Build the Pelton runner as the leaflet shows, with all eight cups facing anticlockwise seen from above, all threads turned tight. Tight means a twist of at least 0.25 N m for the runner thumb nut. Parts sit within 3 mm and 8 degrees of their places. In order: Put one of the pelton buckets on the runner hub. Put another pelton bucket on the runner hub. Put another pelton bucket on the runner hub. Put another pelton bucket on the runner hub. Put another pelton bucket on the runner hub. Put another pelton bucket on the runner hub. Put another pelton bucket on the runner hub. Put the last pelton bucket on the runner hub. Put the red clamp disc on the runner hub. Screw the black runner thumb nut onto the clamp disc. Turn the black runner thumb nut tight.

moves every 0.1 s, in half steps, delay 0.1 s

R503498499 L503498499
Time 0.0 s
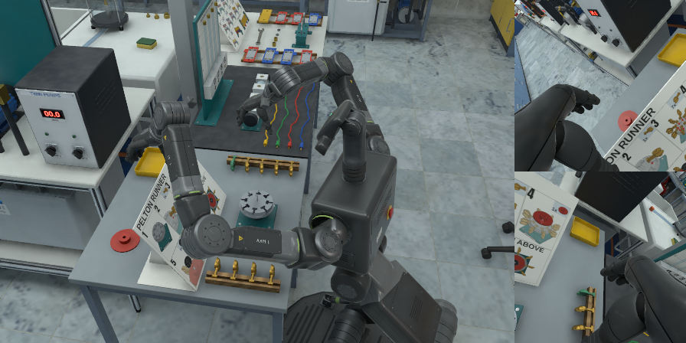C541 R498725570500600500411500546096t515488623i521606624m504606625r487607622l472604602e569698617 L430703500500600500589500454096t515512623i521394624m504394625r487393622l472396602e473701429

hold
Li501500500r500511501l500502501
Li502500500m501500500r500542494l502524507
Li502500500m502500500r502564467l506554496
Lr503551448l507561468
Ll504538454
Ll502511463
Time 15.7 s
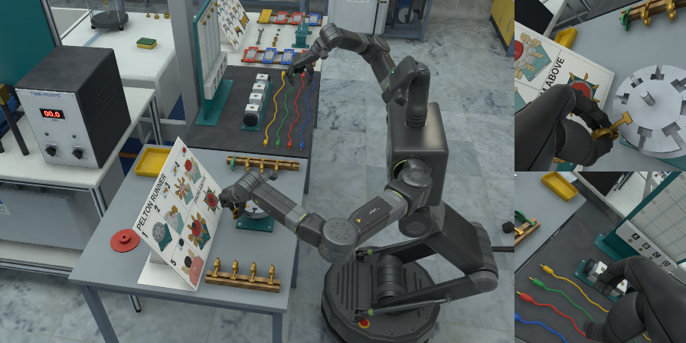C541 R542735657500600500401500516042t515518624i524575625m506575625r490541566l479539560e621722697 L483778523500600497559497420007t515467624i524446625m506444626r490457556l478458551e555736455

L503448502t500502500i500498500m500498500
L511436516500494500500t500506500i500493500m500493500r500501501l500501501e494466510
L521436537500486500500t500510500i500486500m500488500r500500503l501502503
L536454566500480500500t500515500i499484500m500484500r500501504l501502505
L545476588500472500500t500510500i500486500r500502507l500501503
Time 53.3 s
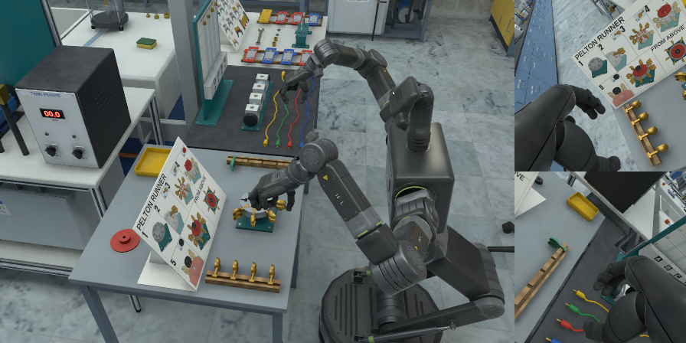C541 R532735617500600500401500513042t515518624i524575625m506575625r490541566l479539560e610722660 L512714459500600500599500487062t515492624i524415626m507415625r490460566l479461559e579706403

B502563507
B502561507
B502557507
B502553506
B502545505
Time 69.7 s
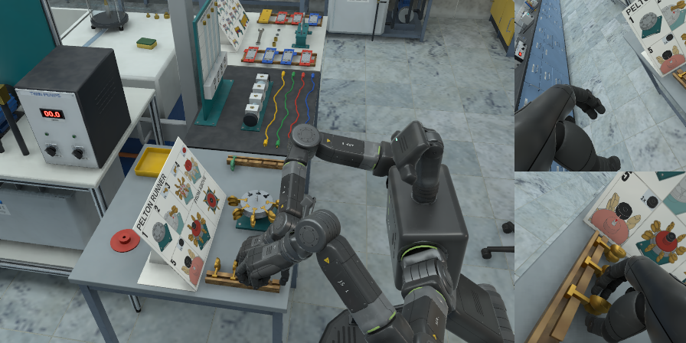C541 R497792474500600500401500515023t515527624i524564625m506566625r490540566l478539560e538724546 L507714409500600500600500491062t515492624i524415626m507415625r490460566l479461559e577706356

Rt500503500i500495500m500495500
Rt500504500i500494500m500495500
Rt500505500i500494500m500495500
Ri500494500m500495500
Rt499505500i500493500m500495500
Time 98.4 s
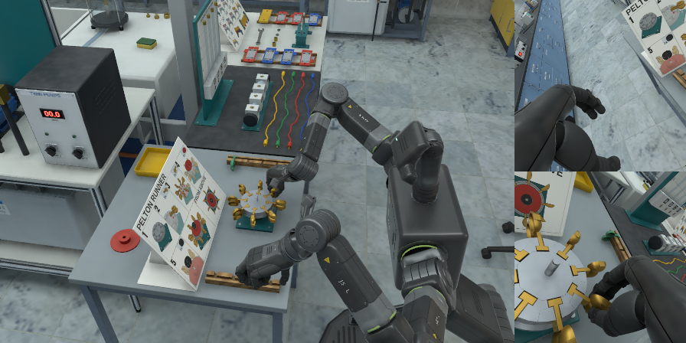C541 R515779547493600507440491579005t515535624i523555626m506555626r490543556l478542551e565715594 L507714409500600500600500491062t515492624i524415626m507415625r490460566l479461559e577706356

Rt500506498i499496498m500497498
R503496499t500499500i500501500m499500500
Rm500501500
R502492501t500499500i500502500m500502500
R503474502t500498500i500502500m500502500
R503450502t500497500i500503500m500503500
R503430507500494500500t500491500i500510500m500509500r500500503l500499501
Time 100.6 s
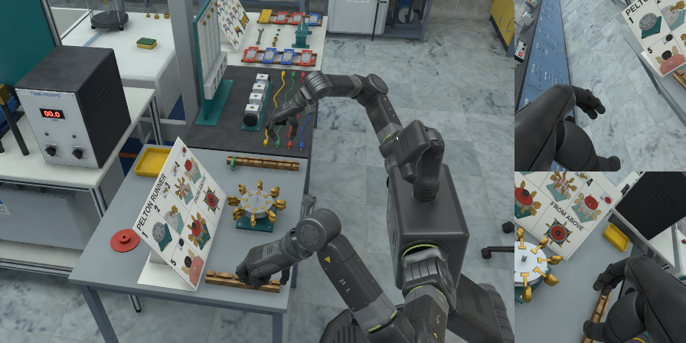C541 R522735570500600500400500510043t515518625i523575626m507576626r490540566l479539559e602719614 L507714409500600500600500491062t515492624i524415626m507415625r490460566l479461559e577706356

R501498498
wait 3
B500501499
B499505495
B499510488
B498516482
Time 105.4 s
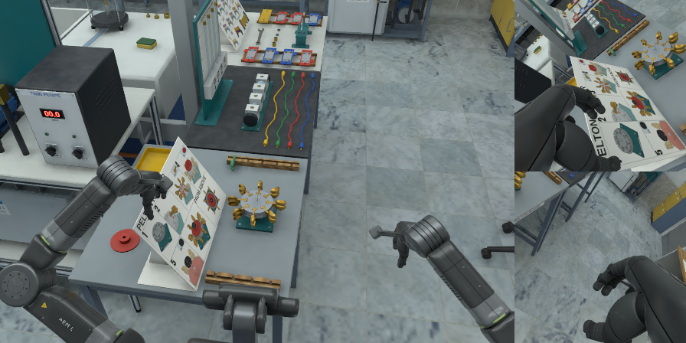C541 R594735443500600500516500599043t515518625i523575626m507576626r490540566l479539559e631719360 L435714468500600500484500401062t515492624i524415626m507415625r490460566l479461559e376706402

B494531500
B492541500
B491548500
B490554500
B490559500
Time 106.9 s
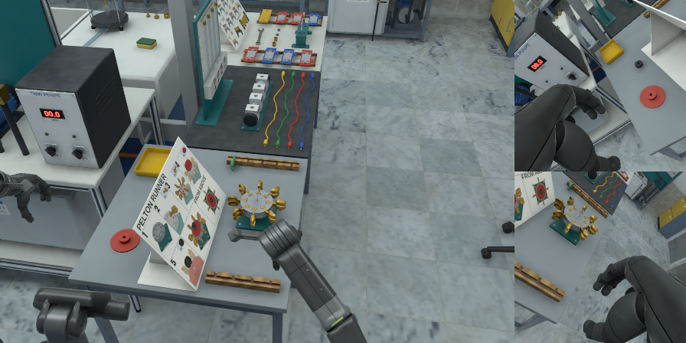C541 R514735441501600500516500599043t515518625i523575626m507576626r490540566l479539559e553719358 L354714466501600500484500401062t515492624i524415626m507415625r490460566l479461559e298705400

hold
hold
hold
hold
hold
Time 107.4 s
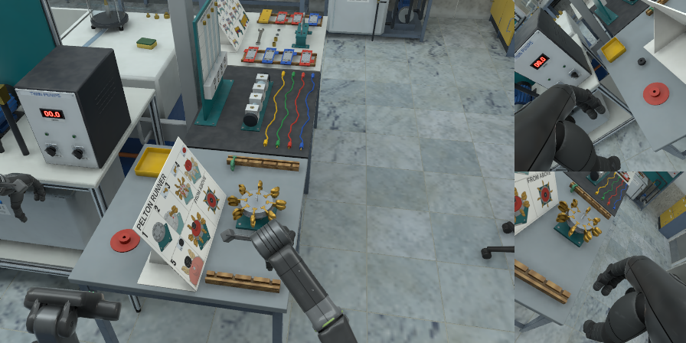C541 R511735441500600500516500599043t515518625i523575626m507576626r490540566l479539559e550719359 L352714466500600500484500401062t515492624i524415626m507415625r490460566l479461559e294706400

hold
hold
hold
L515516514500504500500
L528536530500508500500
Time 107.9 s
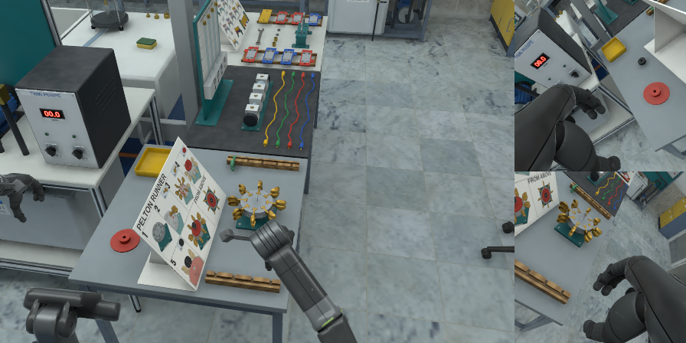C541 R511735441500600500516500599043t515518625i523575626m507576626r490540566l479539559e550719359 L352714467500600500484500401062t515492624i524415626m507415625r490460566l479461559e295706401

L541558548500512500500
L551572561500514500500
L556578564500516500500
L559580567500516500500e530506545
L559582567501516498500e535508549
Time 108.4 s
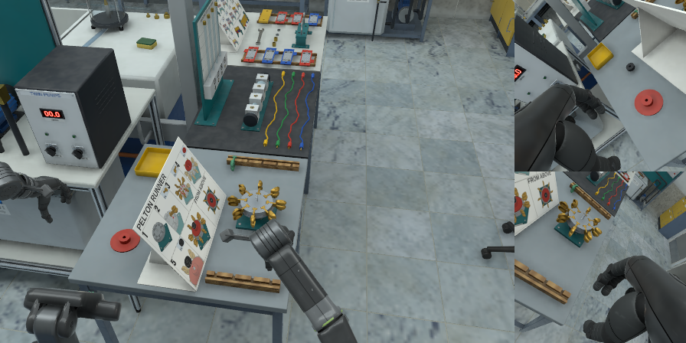C541 R511735441500600500516500599043t515518625i523575626m507576626r490540566l479539559e550719359 L364732481500600499472499404062t515492624i524415626m507415625r490460566l479461559e301708412

L559580567503516499500e539512551
L558580566503516499500e544518554
L558582566501516498500e548520555
L553582562501514498500
L548582555503514499500
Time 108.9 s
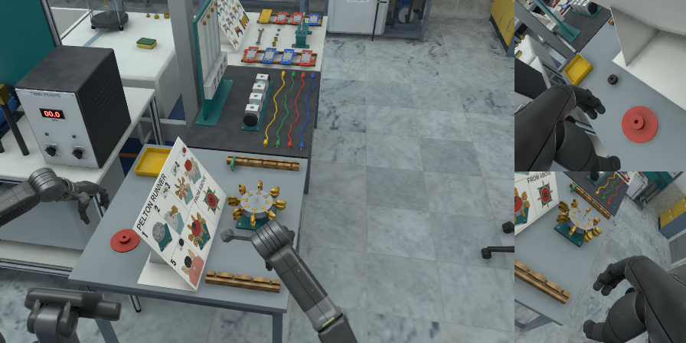C541 R511735441500600500516500599043t515518625i523575626m507576626r490540566l479539559e550719359 L380754500500600499458499409062t515492624i524415626m507415625r490460566l479461559e313713426

L535582539503510499500
L522580526503506499500
L510566514501504498500
L504550505e506518509
L500528500
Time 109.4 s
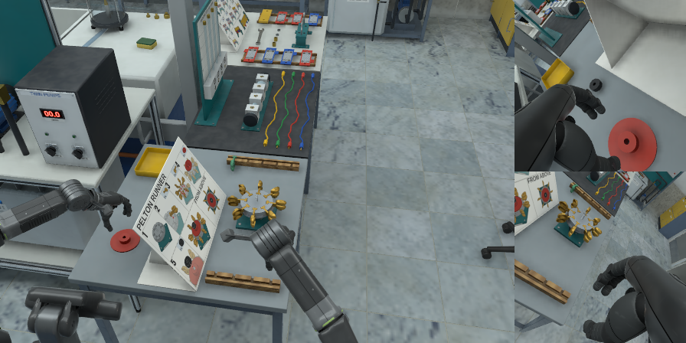C541 R511735441500600500516500599043t515518625i523575626m507576626r490540566l479539559e550719358 L387775508500600499451499413062t515492624i524415626m507415625r490460566l479461559e318721433

L498510499
L498504499
hold
hold
hold
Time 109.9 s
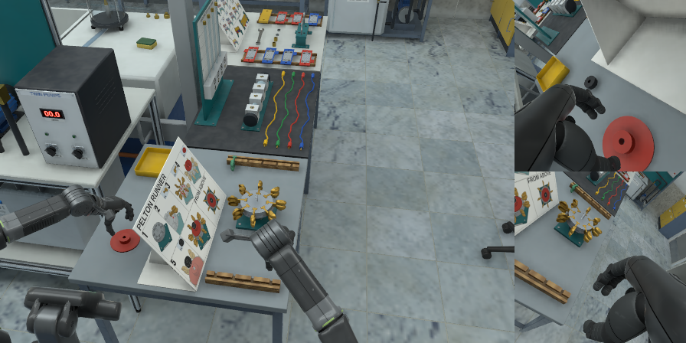C541 R511735441500600500516500599043t515518625i523575626m507576626r490540566l479539559e550719358 L387778508500600500451500413062t515492624i524415626m507415625r490460566l479461559e319721433

hold
hold
L497496498
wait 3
L499516497t500494500i500505500m500505500
L498538496
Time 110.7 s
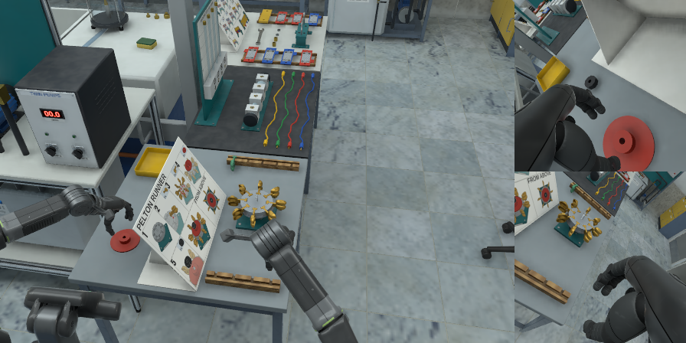C541 R511735441500600500516500599043t515518625i523575626m507576626r490540566l479539559e550719358 L387778508500600500451500413062t515492624i524415626m507415625r490460566l479461559e318721433

L497554498m500505500
L497556498t500496500i500505500m500505500
L498552496t500496500i500505500m500505500e502514504
L499538497t500496500i500505500m500505500e506512506
L498518499502500501500t500496500i500505500m500505500e504510505
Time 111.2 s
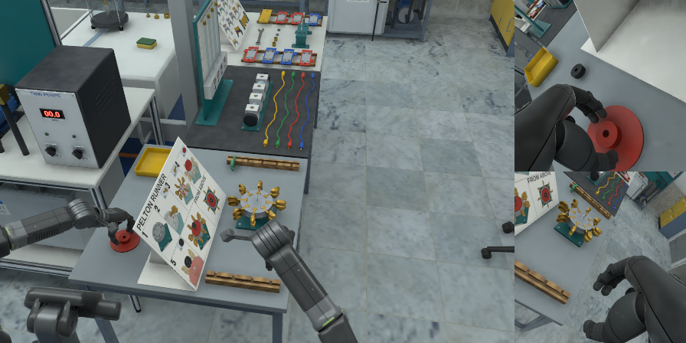C541 R511735441500600500516500599043t515518625i523575626m507576626r490540566l479539559e550719358 L387793508500600500451500413044t515483624i524424626m506424625r490460566l479461559e319727434

L498506499t500496500i500505500m500505500e502502501
Lt500496500i500506500m500505500
Lt500496500i500506500m500505500
Lt500496500i500506500m500506500
Lt500496500i500501500m500506500
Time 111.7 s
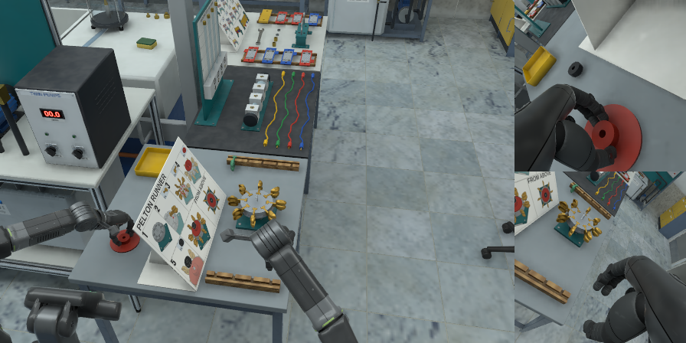C541 R511735441500600500516500599043t515518625i523575626m507576626r490540566l479539559e550719358 L387794508500600500451500413032t515479624i524432626m507432626r490460566l479461559e319727435

Lt500495499i500503499m500502499
Lt501484497i499507498m499506497r500500498l500500498
Lt502475493i498512496m499510495r500500497
Lt502474492i498513496m499511495l501500497
L498498499t502474492i498514496m500513495r500500497
Lr500500497l501499498
Ll500500498
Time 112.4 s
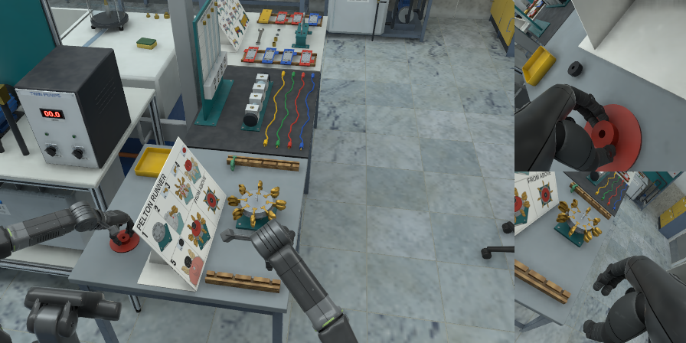C541 R511735441500600500516500599043t515518625i523575626m507576626r490540566l479539559e550719358 L387794508500600500451500413029t515477624i523432625m506432625r490460562l479461556e319727435

Lr500500497l500500498
L498492499t502478494i499512497m500511496l500500498
L498468499t501482496i499510498m500509498r500499497l500499498
L498438499l500499498
L501412498t501480494i498511497m499511496r500499498
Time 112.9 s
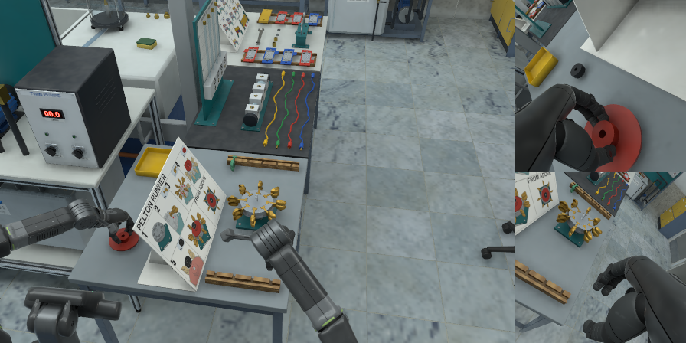C541 R511735441500600500516500599043t515518625i523575626m507576626r490540566l479539559e550719358 L387788508500600500451500413030t515477624i524433626m507432626r490459558l479460552e318725434

L499398497t501480495m499510496r500499498l500499499
Re500500500 L499386497t502478494i498512497m499511496l500499499e504454490
L499382497t502475492i499513496m500512495r499499499e508452491
L501380498t502474492r499498499e513454491
L500378500e517454492
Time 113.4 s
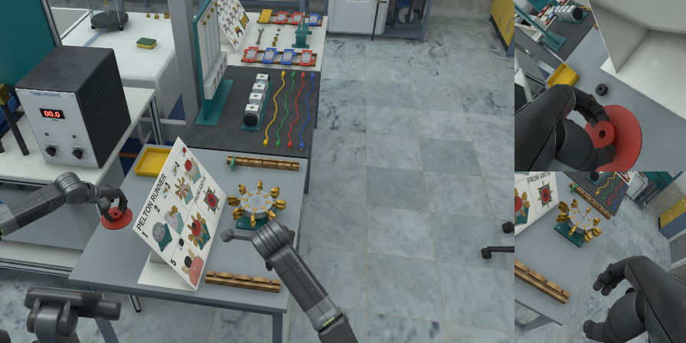C541 R511735441500600500516500599043t515518625i523575626m507576626r490540566l479539559e550719358 L387759508500600500451500413028t515476624i524434625m506433625r490458556l478458551e319714431

L498374499m500513495e524456496
L499368497e529452495
L499372497e537450495
L499378497
L499402497
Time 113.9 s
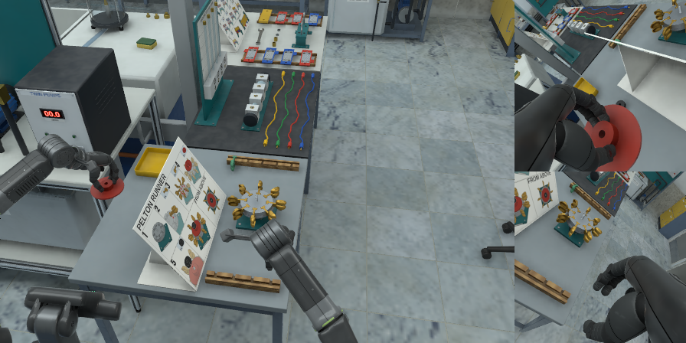C541 R511735441500600500516500599043t515518625i523575626m507576626r490540566l479539559e550719358 L387725508500600500451500413028t515476624i525434625m507433625r490457556l478458551e327701430

L498436499
L498466499
L497482498
hold
hold
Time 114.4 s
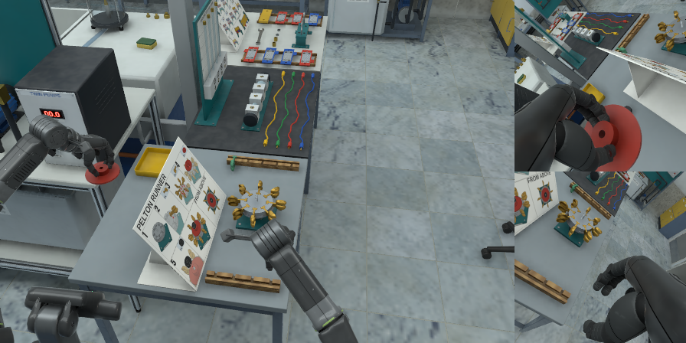C541 R511735441500600500516500599043t515518625i523575626m507576626r490540566l479539559e550719358 L387716508500600500451500413028t515476624i525434625m507433625r490457556l478458551e331698430

hold
L498498499
hold
B501496500
B502489500
B504482500
B505475500
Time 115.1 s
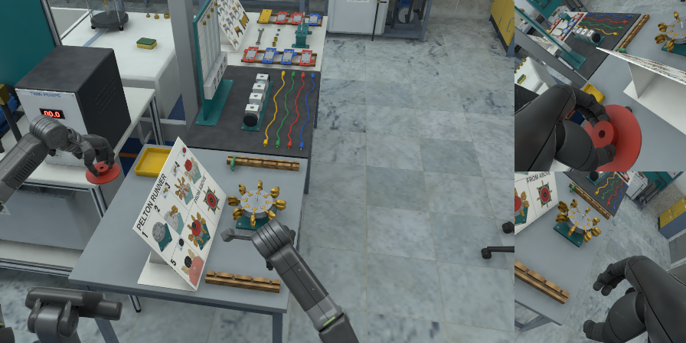C541 R513734441501600500516500599043t515518625i523575626m507576626r490540566l479539559e554719359 L389716508500600500451500413028t515476624i525434625m507433625r490457556l478458551e336698430

B507467500
B508460501
B510455501
B510450501
B511446500
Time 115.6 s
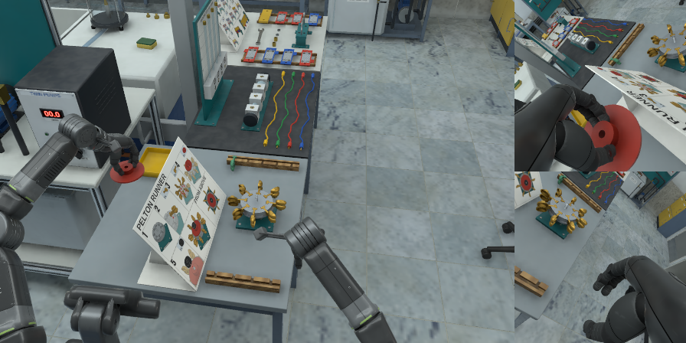C541 R535735443500600500516500599043t515518625i523575626m507576626r490540566l479539559e577719360 L411716509500600500451500413028t515476624i525434625m507433625r490457556l478458551e359698431

Lt503474492i497512496 B512442501
B513439501
B513437501
B514435500
B514435501
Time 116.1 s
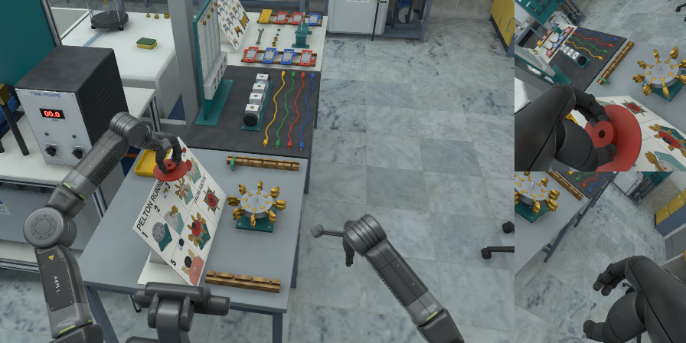C541 R568735444500600500516500599043t515518625i523575626m507576626r490540566l479539559e611719362 L444716511500600500452500412028t516476624i524434625m507433625r490457556l478458551e393698433

B513436501
B513438501
B513441500
B512444500
B511447501
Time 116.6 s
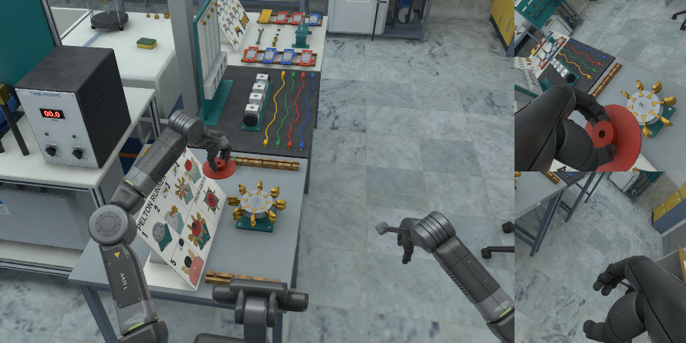C541 R603735447500600500516500599043t515518625i523575626m507576626r490540566l479539559e646719364 L479716513500600500452500412028t516476624i524434625m507433625r490457556l478458551e427698434

B510452501
B508458500
B507464500
B506471501
B505478501
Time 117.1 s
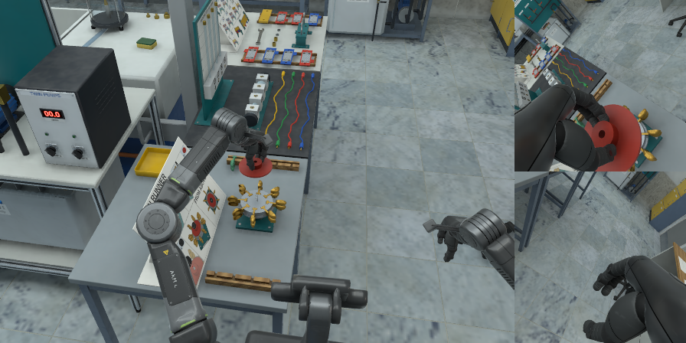C541 R627735448500600500515500599043t515518625i523575626m507576626r490540566l479539559e668718366 L503716514500600500452500412028t516476624i524434625m507433625r490457556l478458551e449698435

B503486500
B501493500
hold
hold
hold
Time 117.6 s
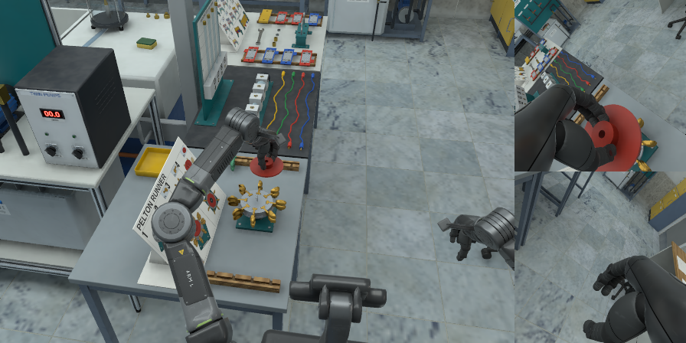C541 R632735448500600500515500599043t515518625i523575626m507576626r490540566l479539559e672718366 L508716514500600500452500412028t516476624i524434625m507433625r490457556l478458551e453698435

hold
L496516510
L489538524t501474492i498512497
L481562538
L477576547
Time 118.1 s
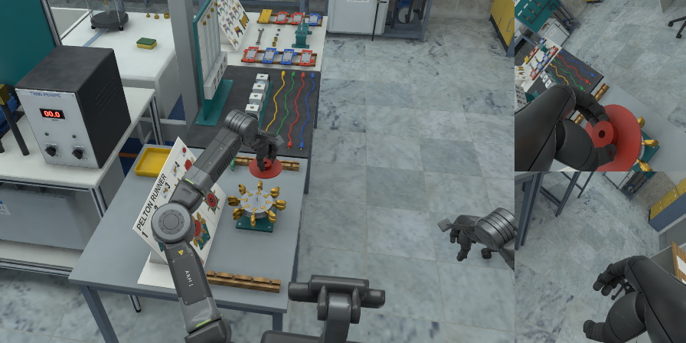C541 R633735448500600500515500599043t515518625i523575626m507576626r490540566l479539559e672719366 L507722518500600500452500412028t516476624i524433625m507433625r490457556l478458551e453702438

L475586553
R497496498 L478588553e510542525
L483588546e509540520
L485584538e505544518
L487582527e500542512
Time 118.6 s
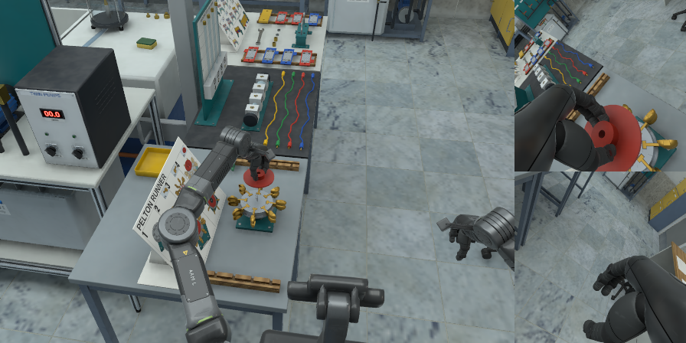C541 R632735449500600500515500599043t515518625i523575626m507576626r490540566l479539559e672719366 L502743530500600500452500412028t516476624i524433625m507433625r490457556l478458551e454712443

L491574518
L494558506
L497542501
L498522499
R499498497 L499508497
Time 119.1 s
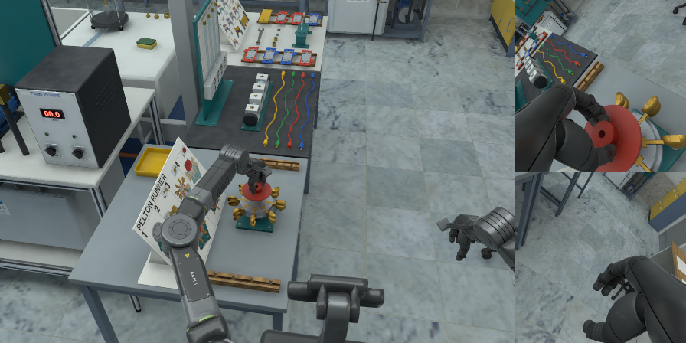C541 R632735448500600500515500599043t515518625i523575626m507576626r490540566l479539559e672719366 L500763535500600500452500412028t516476624i524433625m507433625r490457556l478458551e453722445

hold
hold
L497496498
hold
hold
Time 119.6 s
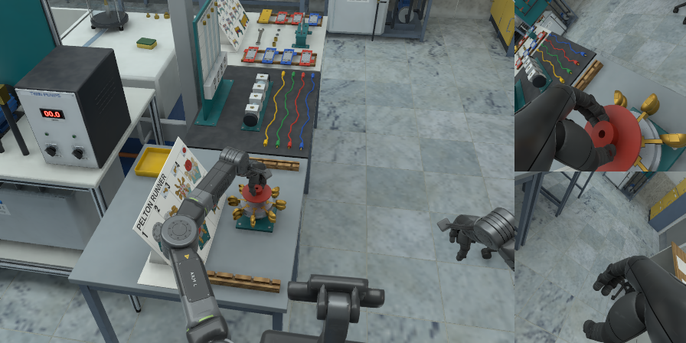C541 R632735448500600500515500599043t515518625i523575626m507576626r490540566l479539559e672719366 L499764535500600500452500412028t516476624i524433625m507433625r490457556l478458551e452722445

hold
L499500497
L499504497501500498500
L498508496
L498508496501500498500
L498508496
L499508497
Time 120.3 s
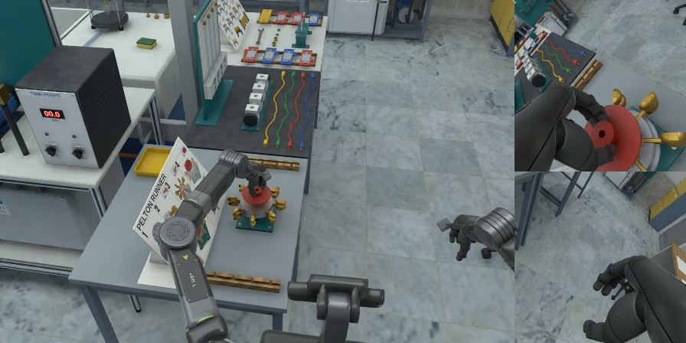C541 R632735448500600500515500599043t515518625i523575626m507576626r490540566l479539559e672719366 L499765535501600501452501412028t516476624i524433625m507433625r490457556l478458551e451723445

L499508497
L499510497
L498508499t500475492
L498508499
L499508497
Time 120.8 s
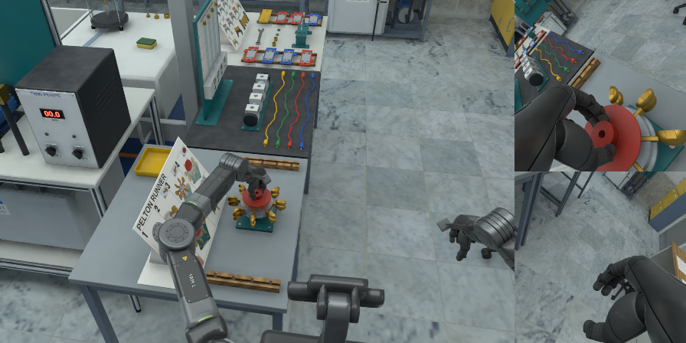C541 R632735448500600500515500599043t515518625i523575626m507576626r490540566l479539559e672719366 L499769535501600501452501412028t516476624i524434625m507433625r490457556l478458551e450724445

L498508496
L497508498
L498508499
L499508497
L499506497
